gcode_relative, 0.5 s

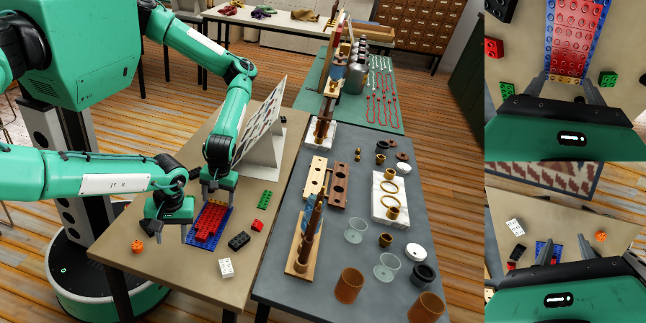R 500 -247 832, 0 -1 -100, -89 -46 1, 49. L 512 -1 760, 0 0 -100, -99 -11 0, 77. Base. Camera 824 -685 1475, -27 76 -59, 92 38 8

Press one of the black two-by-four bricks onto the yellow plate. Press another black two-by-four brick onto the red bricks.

T1 G91 G1 X64.1 Y69.7 Z-25.3 A0.1 B0.3 C18.6 S82.4
T2 G91 G1 X-33.2 Y26.6 Z18.3 A-0.1 B0.0 C13.1 S82.0
